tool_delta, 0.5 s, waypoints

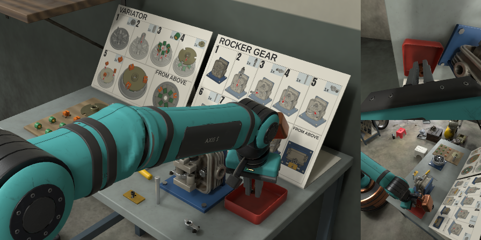R 170 699 909, 12 95 28, -93 1 36, 11. Camera 756, 0 49 87, 100 0 0

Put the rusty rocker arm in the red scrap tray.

R498498509500499503489
